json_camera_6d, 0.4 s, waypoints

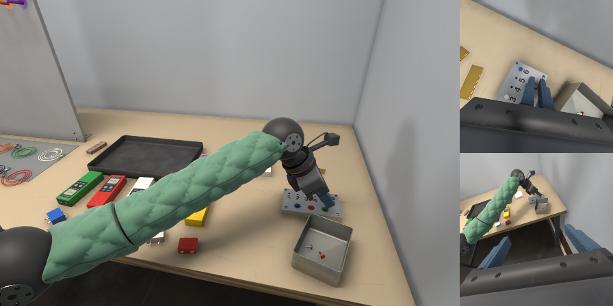R 26 180 94, 28 -3 96, 95 16 -27, 110. L 233 112 626, 60 68 42, -1 53 -85, 9. Camera 479, -3 -85 -52
{"right": {"position": [0.026, 0.180, 0.094], "rotation": [0.147, -0.987, -0.069, 0.950, 0.161, -0.268], "gripper": 0.110}, "left": {"position": [0.233, 0.112, 0.626], "rotation": [0.797, -0.511, -0.322, -0.006, 0.526, -0.850], "gripper": 0.009}}

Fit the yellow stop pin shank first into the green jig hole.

{"right": {"position": [0.026, 0.180, 0.094], "rotation": [0.146, -0.987, -0.069, 0.950, 0.160, -0.270], "gripper": 0.110}, "left": {"position": [0.233, 0.113, 0.627], "rotation": [0.797, -0.511, -0.322, -0.007, 0.524, -0.851], "gripper": 0.006}}
